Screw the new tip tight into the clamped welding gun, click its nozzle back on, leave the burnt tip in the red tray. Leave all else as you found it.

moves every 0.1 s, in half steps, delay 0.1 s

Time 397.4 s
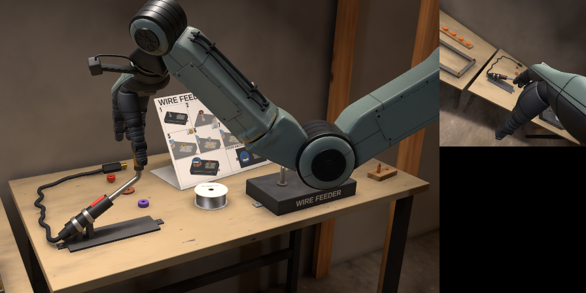C521 R459580464500600500460500592115t519487648i527625649m505626650r484626645e542576443

hold
B503500499
B512500495
B524500490
B535499485
B544499481
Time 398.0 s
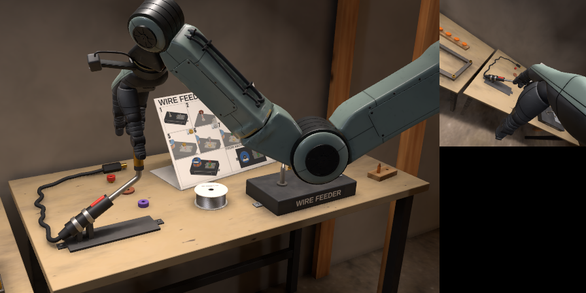C521 R457580473500600501462499592115t519487648i527625649m505626650r484626645e540576449

B551499479
R500500502 B554499478
B554499477
B553499478
B548499480
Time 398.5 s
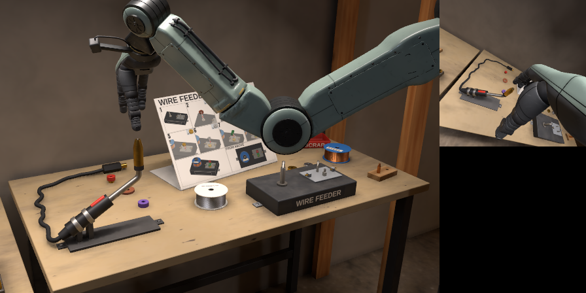C521 R450580516500600500470500595115t519487648i527625649m505626650r484626645e532576483

B541499483
B531499487
B520500492
B509500498
hold
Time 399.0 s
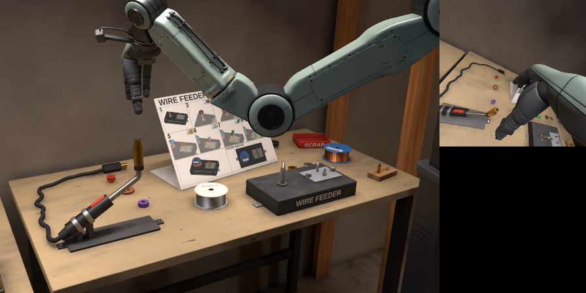C521 R448581542500600499475501597115t519487648i527625649m505626650r484626645e528576508

R502498494
hold
hold
hold
hold
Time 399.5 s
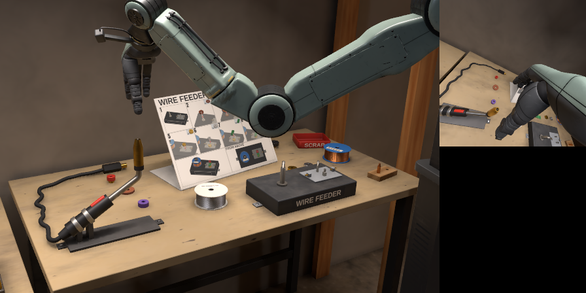C521 R448580541500600500475500597115t519487648i527625649m505626650r484626645e528576508

hold
hold
Rr500499500
Ri501500500m501500500r500479501
Ri503500500m502500500r500444487
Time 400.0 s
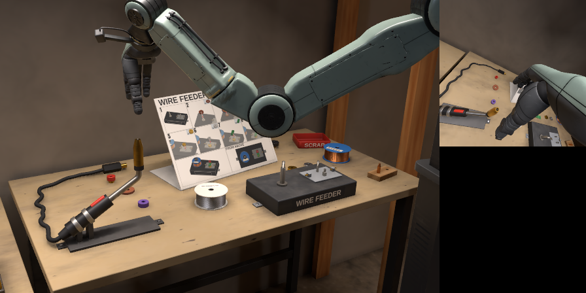C521 R448580541500600500475500597115t519487648i527625649m505626650r484625646e528576508

Rm503500500r502426453
Rr503447440
Rr503477452
hold
Rr500499492
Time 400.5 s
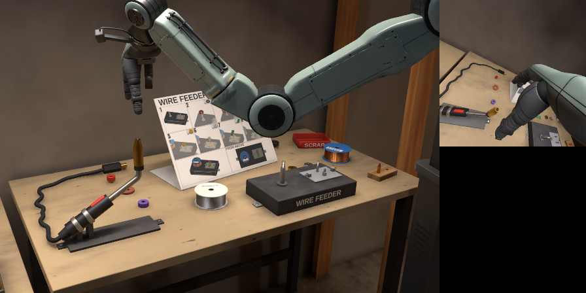C521 R448580541500600500475500597115t519487647i530625649m508626650r486549589e528576508

Rt500501500i500496501m500499500r500500495
R500504500500496500500t500505501i500493501m500495500
R500510500500490500500t500508501i500490501m500492500
R502518502500482500500t500510501i501489500m500489500r500500499
R502526502500474500500t500510500i501489499m500489500
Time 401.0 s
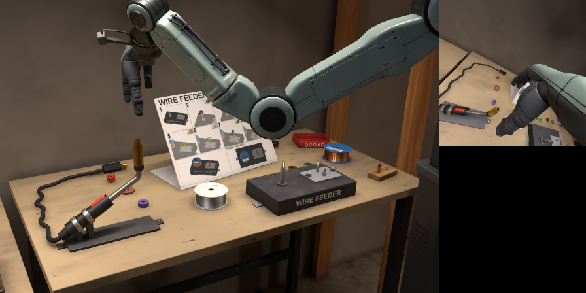C521 R448581541500600500471500596109t520492648i530618650m508621650r487548580e528577508

R502534502500466500500t500511500i500490500m500489500
R502536502500464500500t500511500i500490500m500489500
R502536502500466500500t500511500i500490500m500489500
R500532502500468502500t500511500i500489500m500489500
R500524502500476502500t500511500i500496500m500489500
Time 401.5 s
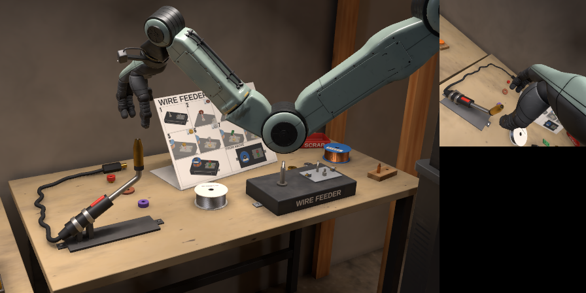C521 R448590542501600500444500583075t520508649i531601650m508604650r487548580e536586511

R502514500498486500500t500503500i500496500m500495500
R502506498498494500500t500503500i500498500m500496500
Rt500498500i500499500m500499500
Rt500508499i500496499m500495499r500500499
Rt499500500i500499500m500499500r500501500
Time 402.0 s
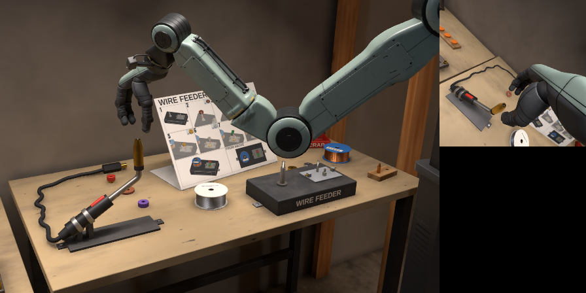C521 R448594542500600500434500575059t520516649i531594650m508594650r487548580e539589513

R500500502t500503500i500498500m500499500
R500510502t500504500i500496500m500497500
R500522500t500505500i500495500m500495500
R502542498i500495500r500499500
R502560498t500504500i500496500m500495500
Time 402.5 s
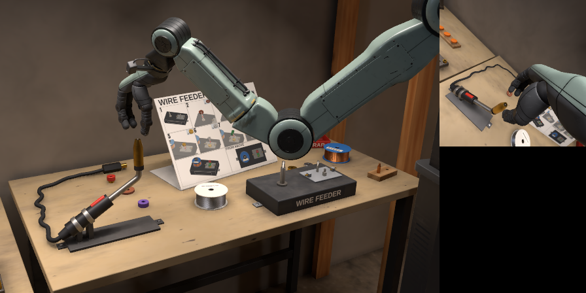C521 R448597542500600500434500575047t520523649i531588650m508589650r487549580e540590513

R502570500t500504500i500496500m500495500
R502568500i500496500
R502554500t500504500i500496500m500495500
R502534498t500504500i500496500m500495500
R500514498t500504500i500496500
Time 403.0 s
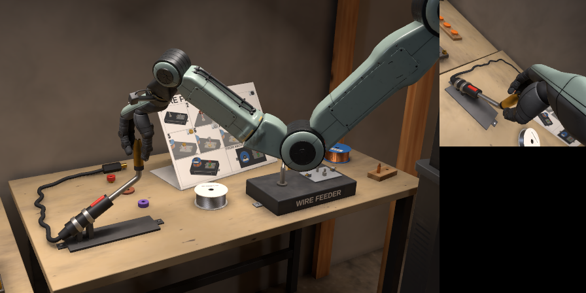C521 R449614542500600500434500575035t520528649i531582650m508582650r487548580e547597511

R500504500t500504500i500496500m500495500
Rt500504500i500496500m500495500
Rt500504500i500496500
Rt499504500i500496500m500495500
Rt499504500i500496500m500495500
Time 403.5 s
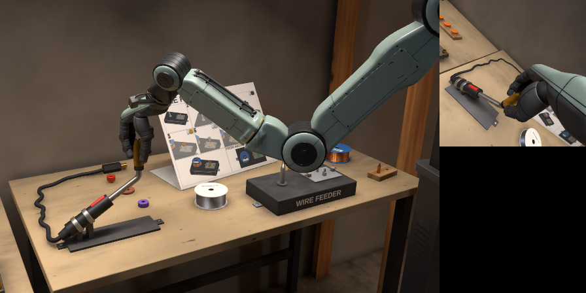C521 R449615542500600500434500575024t520533649i531577650m508575650r487548580e548598511

Rt500504500i500496500m500495500
Rt500502500i500495500m500501500
Rt500499500i500495500
Rt500506498i499498499m500496498r500500499
Rt501511497i499497498m500492497r500500497
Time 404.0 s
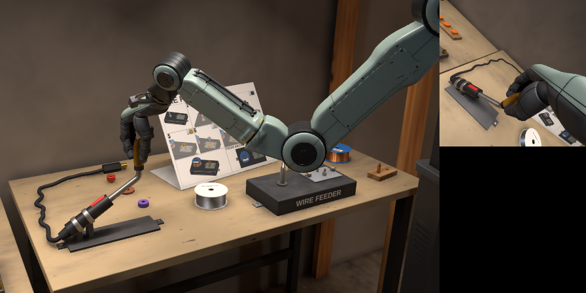C521 R449615542500600500434500575019t519535649i531572651m508574650r487548580e548597511

R502500498t502518495i498494497m500490496r500500496
Rt503524492i498489496m499488495
R502494498t502524492m499487495r500500496
R502488498t503525491i498488495m499486494
R500482498t503528490i498486495m499484493r500500497
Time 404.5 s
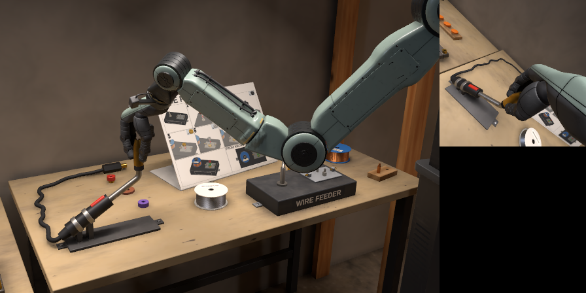C521 R449615541500600500434500575015t519538648i530573650m508573650r487548575e548598511

R502476498t504531488i498484494m499482492r500501497
R502468498t504533487i497483494m499482491r500501497
R502468498r500501497
R502474498r500501497
R500486500t503530488i498484494m499484492
